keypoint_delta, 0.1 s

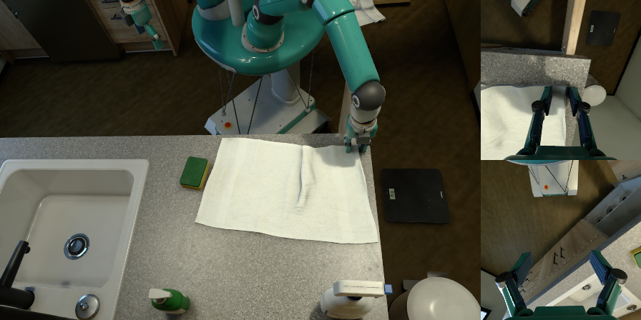R -395 743 877, 0 100 0, 65 0 -76, 96. L 203 933 544, 0 100 0, 100 0 -5, 31. Camera 1821, -13 86 49, 99 15 0

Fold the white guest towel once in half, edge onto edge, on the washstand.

R501500500 L500502500495501500504501499
